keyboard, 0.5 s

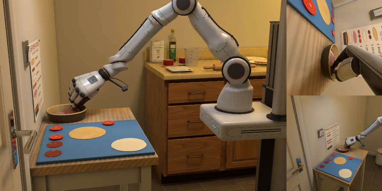R -325 412 1493, -59 76 28, -51 -8 -86, 0, tips 21 55 176, 23 76 178, 9 64 90, -14 61 80, -31 60 73. Base. Camera 451, 0 23 97, 100 1 0

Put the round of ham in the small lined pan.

> a1 s2 i2 l1 thumb -1 -12 2 index -2 13 2 middle 0 -1 11 ring 0 -5 10 little 0 -3 8
